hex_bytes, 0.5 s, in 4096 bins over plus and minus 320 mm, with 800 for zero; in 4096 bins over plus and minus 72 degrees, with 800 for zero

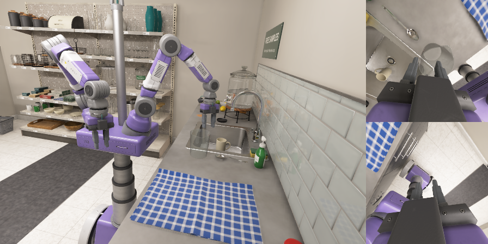R -314 379 736, 1 100 -6, -79 -3 -61, 29. L 165 389 1054, 2 99 -10, -94 -1 -34, 44. Camera 584, 2 34 94, 100 -5 0

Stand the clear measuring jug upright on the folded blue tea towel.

78499975B8297A7918B225AB8508497FD76B9CC873
